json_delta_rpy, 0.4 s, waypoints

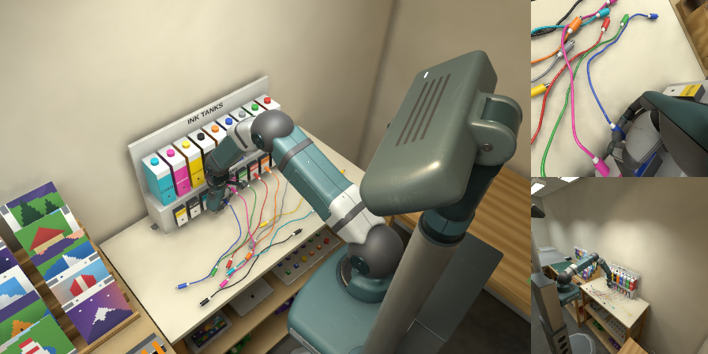R 625 -69 43, 14 -61 -78, 7 79 -61, 1, tips 18 33 107, 19 54 110, 6 46 61. Base. Camera -111 531 1197, 46 -50 -74, -73 -68 1

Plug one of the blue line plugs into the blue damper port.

{"arm": {"position": {"x": 0.4, "y": -0.5, "z": -5.8}, "rotation": {"roll": 0.2, "pitch": 4.0, "yaw": -2.3}, "grip": 0.00, "thumb": {"thumb_x": 0.6, "thumb_y": 11.5, "thumb_z": -6.4}, "index": {"index_x": 4.1, "index_y": -17.0, "index_z": -12.2}, "middle": {"middle_x": 0.0, "middle_y": 0.0, "middle_z": 1.2}}}
